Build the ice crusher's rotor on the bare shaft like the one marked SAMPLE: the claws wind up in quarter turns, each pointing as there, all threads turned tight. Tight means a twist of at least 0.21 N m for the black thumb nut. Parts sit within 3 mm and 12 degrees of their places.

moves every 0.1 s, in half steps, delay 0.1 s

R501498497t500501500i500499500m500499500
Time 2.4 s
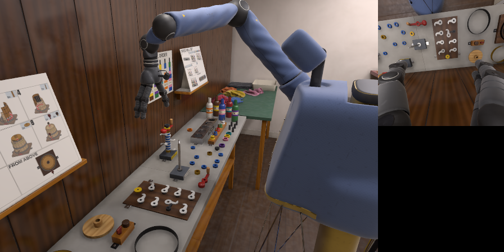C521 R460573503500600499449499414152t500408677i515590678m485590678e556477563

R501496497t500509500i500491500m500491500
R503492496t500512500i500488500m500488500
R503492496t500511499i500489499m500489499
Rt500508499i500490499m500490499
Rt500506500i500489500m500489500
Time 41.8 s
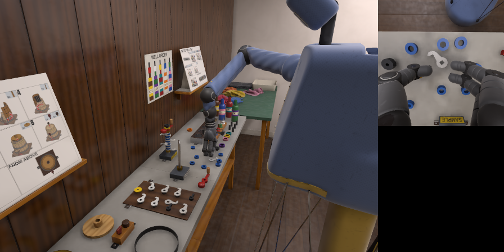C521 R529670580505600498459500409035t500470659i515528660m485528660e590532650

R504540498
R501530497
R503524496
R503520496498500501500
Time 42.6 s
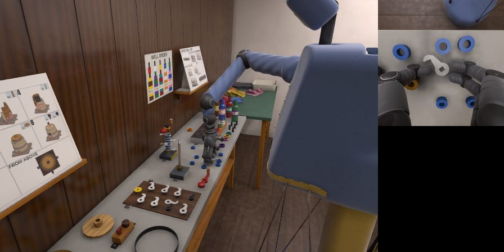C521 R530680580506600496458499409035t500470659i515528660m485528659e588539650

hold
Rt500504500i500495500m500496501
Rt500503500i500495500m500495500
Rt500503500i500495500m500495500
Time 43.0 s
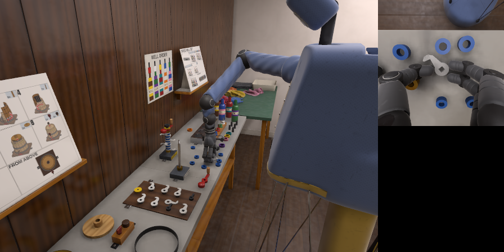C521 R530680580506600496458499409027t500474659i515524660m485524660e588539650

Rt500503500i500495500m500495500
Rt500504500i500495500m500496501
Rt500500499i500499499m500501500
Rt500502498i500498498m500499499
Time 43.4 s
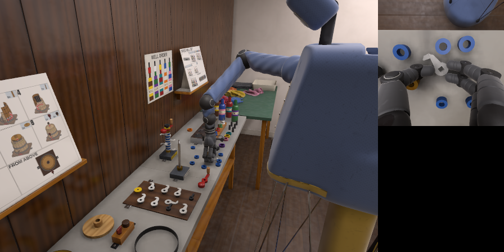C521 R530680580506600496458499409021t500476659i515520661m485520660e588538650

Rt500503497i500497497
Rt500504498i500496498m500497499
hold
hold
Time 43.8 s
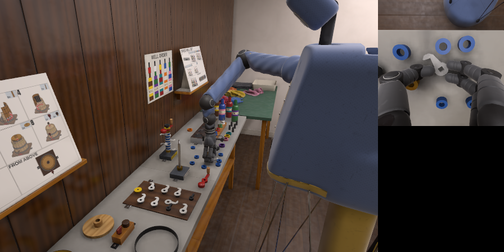C521 R530681580506600496458499409021t500476658i515521660m485520659e588539650

R501488497
R501480497
R501474497
R501472497
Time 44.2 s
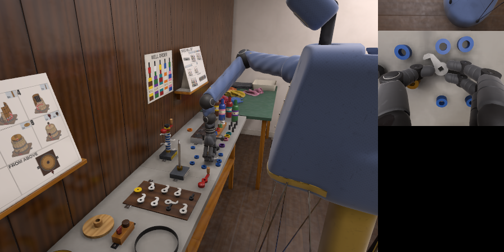C521 R530679580506600496458499409021t500476658i515520660m485519660e589538650

R499462498
R496448495500502500500e509468500
R482428486500508500500e500454496
R466410474503516501500e486448489
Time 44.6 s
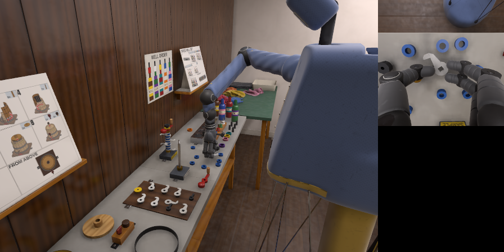C521 R530671580506600496458499409021t500476658i515520660m485519660e591533650

R448400460503524501500e469446481
R437398450503530501500e457442474
R428400446504536503500e450444468
R425404445504540503500e444448462
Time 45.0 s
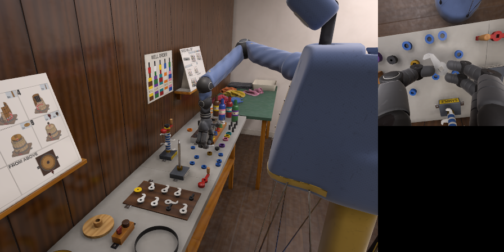C521 R520652573504600496444499417021t500476658i515520660m485519660e584521646

R424406443504540503500e443448458
R421412440504538503500e438452454
R417420437504536503500e430460445
R416434434503532501500e428458441
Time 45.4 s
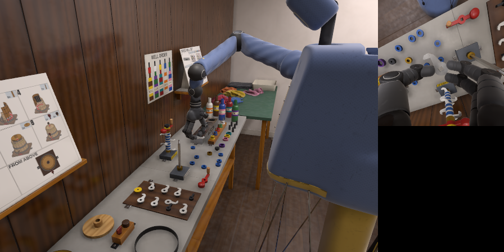C521 R504633561501600498423500437021t500476658i515520660m485519660e571509637

R417460437503526501500e425450429
R424486443503518501500e431462433
R442502457501510502500e446490452
R461506470501506502500
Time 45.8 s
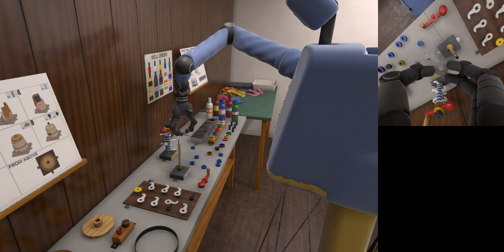C521 R487624548501600500412501453021t500476658i515520660m485519660e555499622

R482502486
hold
hold
hold
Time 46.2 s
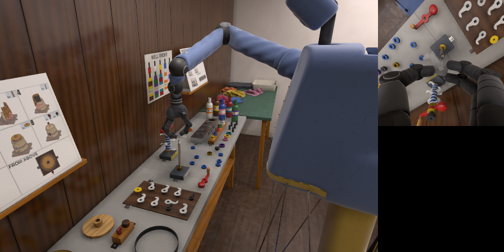C521 R481625545500600501411501455021t500476658i515520660m485519660e550500618

hold
R500498496
hold
hold
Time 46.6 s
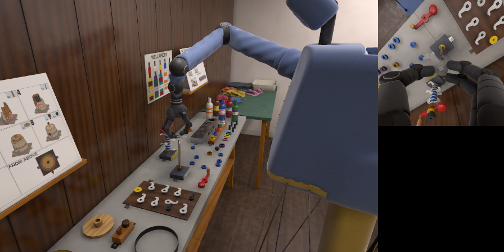C521 R481625545500600501411500455021t500476658i515520660m485519660e550500618

hold
R508500483493496499500
R512506470487492500500
R510512473489492501500
R507516486
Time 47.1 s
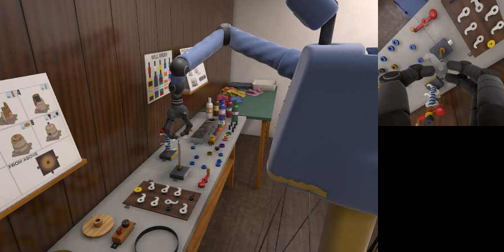C521 R482626542500600496412499453021t500476658i515520660m485519660e551502620

R503518492
R500522496
R499524498
R501528497
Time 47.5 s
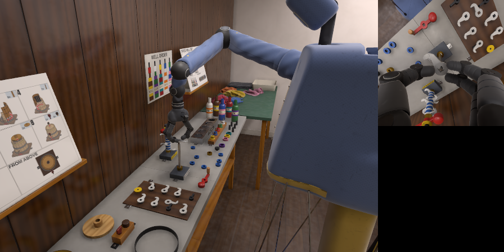C521 R483630540500600494413497451021t500476658i515520660m485519660e550505621

R503526496e494518501
R501522497e496512500
R501526497506500504500
R502536495512500507500
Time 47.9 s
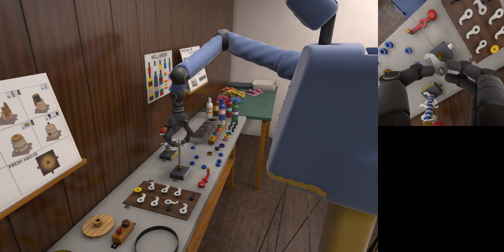C521 R483636540500600494413497451021t500476658i515520660m485519660e549509620

R502546495522500514500
R502550495530502517500
R502552495535502519500e433506432
R502552495533500518500e431508424
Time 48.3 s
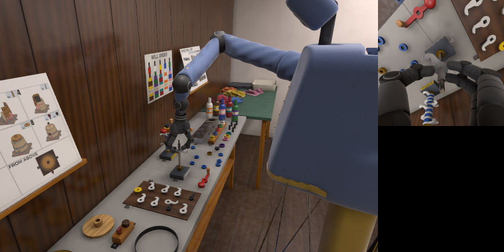C521 R483645540492599508413497451021t500476658i515520660m485519659e541511614

R502554495524500513500e445528444
R501556497512500507500e464544471
R502560499e478548486
R502558499t500503499i500495498
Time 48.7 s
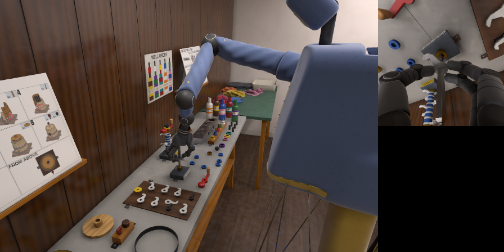C521 R483657540483595525413498451021t500476659i515520660m485519660e530516603

R501544497
R501524497
R501510497500500500500
hold
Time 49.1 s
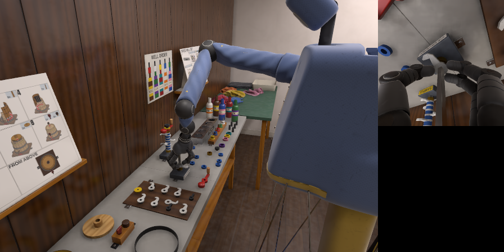C521 R483666540483595526413497451021t500476659i515520660m485519659e527523601

hold
hold
Rt500502499i500498499m500499499
Rt500500499i500499500m500500501
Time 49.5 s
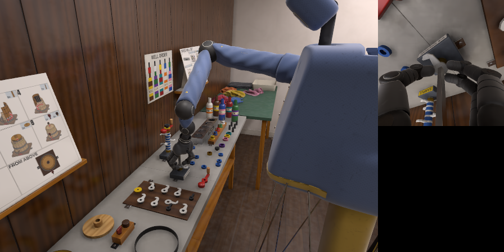C521 R483667540483595526413497451021t500476659i515520660m485519659e527523601

Rt500498500i500502500m500502500
Rt500497500i500503500m500503500
Rt500496500i500505500m500506500
Rt500495500i500507500m500508500
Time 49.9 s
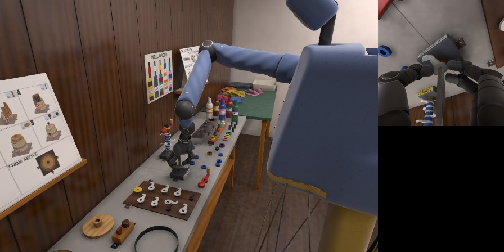C521 R483667540483595526413497451025t500474659i515522660m485521660e527523601

Rt500497500
hold
hold
hold
R505490491t500502500i500498500m500499500
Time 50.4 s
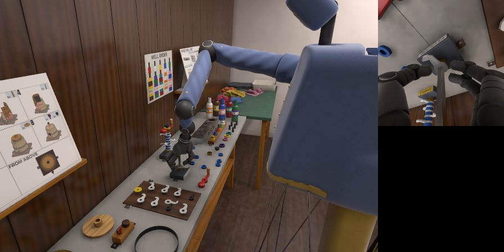C521 R483667540483595526413497451036t500470659i515528660m485528660e527523601

R510476480
R520466464
R532466447e485480472
R548470453e488478475
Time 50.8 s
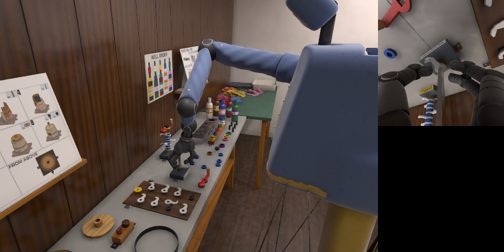C521 R486662535483595525413497451032t500472659i515526660m485527660e527521599

R565472478
R577474512
R580476542
R565484567498500496500e559472569
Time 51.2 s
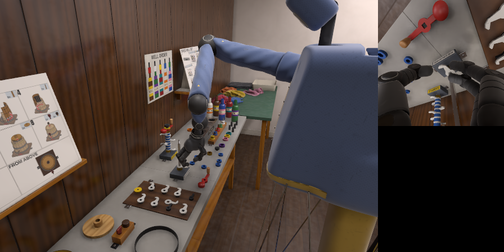C521 R500657533482595525413497451032t500472659i515526660m485527660e527516598

R538494586493500494500e584472589
R510502595487500491500e604474603
R490510596478500486500e611480600
R476512593474500483500e613494599
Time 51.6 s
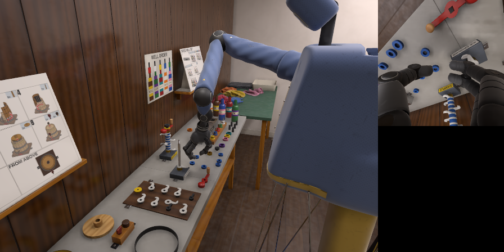C521 R506657552487597519413497451032t500472659i515526660m485527660e543510615

R472516582475500485500e602544595
R479524568479500488500e585572582
R487530544485500492500e550564549
R495532518491500495500e523542525
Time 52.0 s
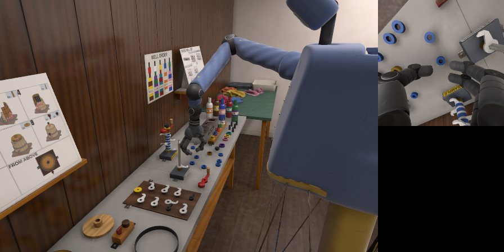C521 R502662568497600502413498451032t500472659i515526660m485527660e563516633

R497520499
R500508496500500500500
R501498497500500500500
hold
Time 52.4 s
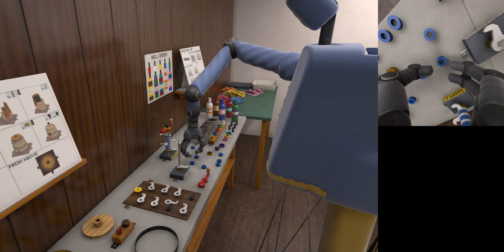C521 R501666569498600499413498451032t500472659i515526660m485527660e565521636

hold
Rt500495505i500505505m500505505
Rt500479516i500523516m500522516
Rt500455520i500546519m500545520
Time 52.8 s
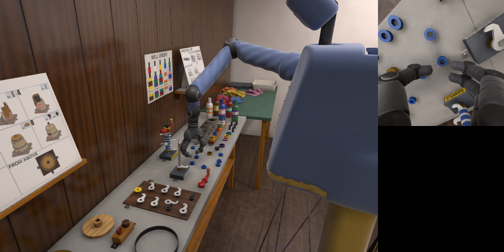C521 R501665569498600499413498451038t500469662i515530664m485530663e565521636

Rt500449512i500549512m500549512
Rt500464503i500539502m500539502
Rt500480498
Rt500490497i500510498m500510498
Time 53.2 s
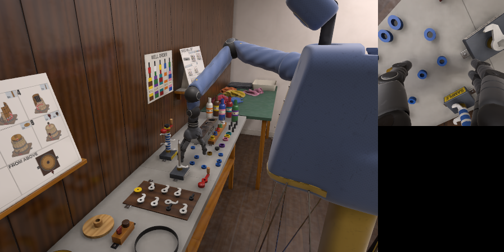C521 R501665569498600499413498451147t500415679i515585679m485585679e565521636

Rt500495498
Rt500501499i500498500m500498500
Rt500510500i500489500m500489500
Rt500512500i500489500m500488500
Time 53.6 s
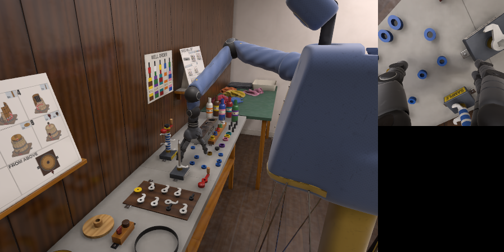C521 R501665569498600499413498451152t500411677i515588679m485588678e565521636

Rt500511499i500490499m500490499
Rt500508499i500490499m500490499
Rt500506500i500489500m500489500
Rt500506500i500488500m500488500
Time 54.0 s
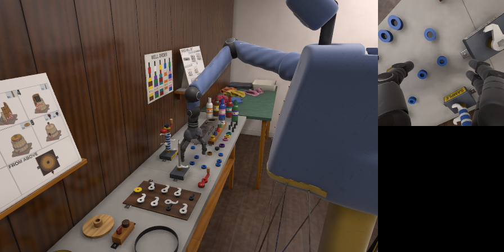C521 R501665569498600499413498451125t500425676i515572678m485572678e565521636

Rt500506500i500488500m500488500
Rt500507500i500488500m500488500
Rt500508500i500488500m500488500
Rt500508500i500488500m500488500
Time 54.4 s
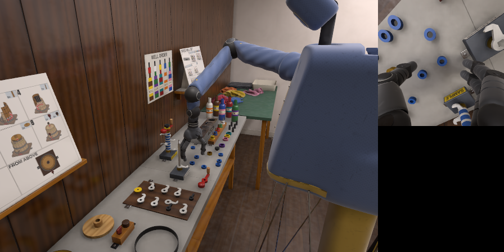C521 R501665569498600499413498451102t500433677i515558678m485558678e565521636

Rt500509500i500488500m500488500
Rt500509500i500488500m500488500
Rt500510500i500488500m500488500
Rt500509500i500488500m500488500
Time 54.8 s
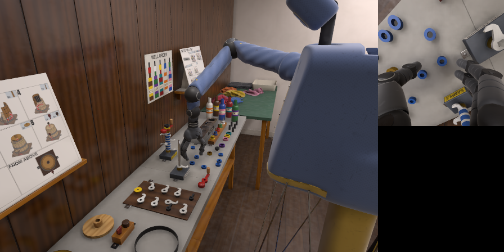C521 R501665569498600499413498451077t500444677i515543678m485543678e565521636

Rt500512500i500488500m500488500
Rt500512500i500489500m500489500
Rt500512500i500495500m500495500
Rt500512500i500496500m500496500
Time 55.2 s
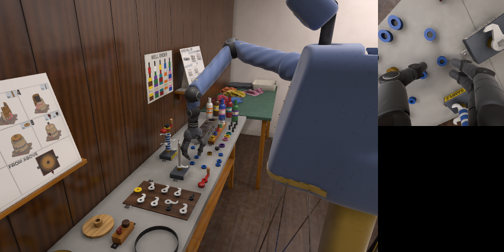C521 R501665569498600499413498451049t500458677i515530678m485529678e565521636

Rt500512500
Rt500503499i500495499m500495499
Rt500501500i500499500m500499500
Rt500503500i500498500m500498500
Rt500511498i500494499m500495499
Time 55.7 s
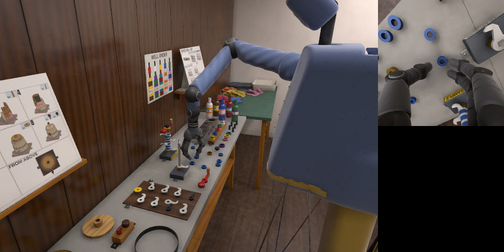C521 R501665569498600499413498451035t500468676i515526678m485525678e565521636

Rt500503500i500501500m500501500
hold
Rt500497501
hold
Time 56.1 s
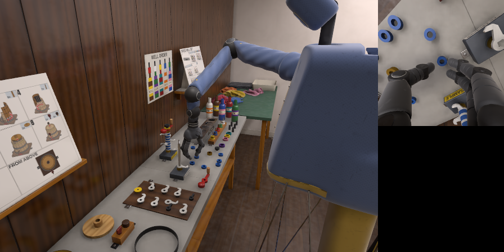C521 R501665569498600499413498451029t500473676i515525678m485525678e565521636

hold
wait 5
R499518498
R499538498
R501544497
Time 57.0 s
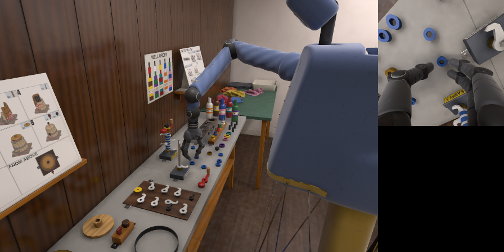C521 R501668569498600499413498451032t500472676i515526678m485526678e565522636

R499532498e502542508
R501524497e508546512
R501520497e510544511
R503512496
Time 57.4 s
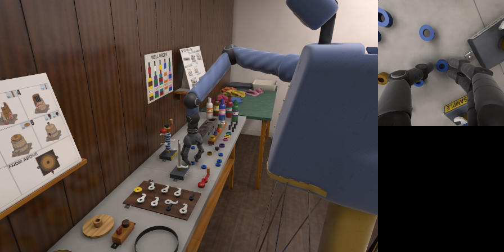C521 R501675569499600499413498451032t500472676i515526678m485526678e564530637

hold
Rt500503500i500496500m500496500
hold
Ri500496500m500496500
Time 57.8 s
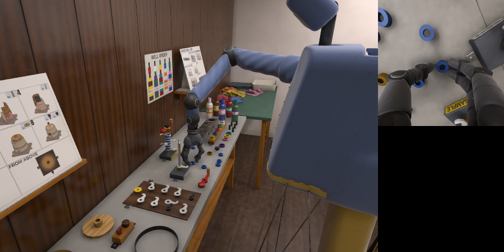C521 R501676569499600500413499451030t500472676i515525678m485525678e564533637

Ri500496500m500496500
Rt500503500i500496500m500496500
Rt500499500i500496500m500496500
Ri500496500m500496500
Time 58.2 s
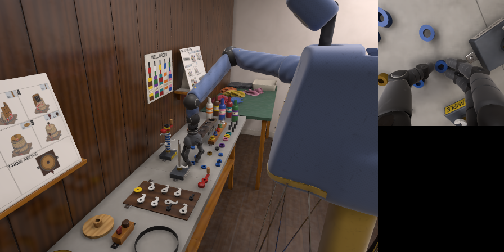C521 R501676569499600500413499451024t500474676i515520678m485520678e564533637

Ri500496500m500496500
R501504497t500498501i500496500m500496500
Ri500496500m500496500
Ri500496500m500499500
Rt500501500i500499499
Rt500504499i500498499m500498499
